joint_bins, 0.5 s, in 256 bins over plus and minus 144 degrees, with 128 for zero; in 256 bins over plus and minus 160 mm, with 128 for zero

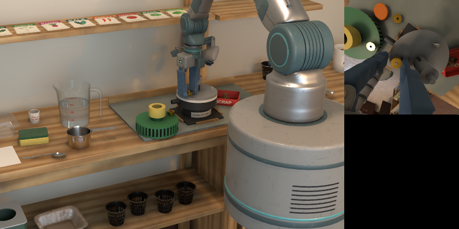R joints -15 55 91 0 33 159, 611 155 116, 1 0 -100, 59 -81 0, 33. Torso joints 326. Base. Camera -1252 515 867, 90 -14 -41, -15 -99 2

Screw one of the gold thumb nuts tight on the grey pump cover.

127 129 126 128 130 76 94 128 128 128 128
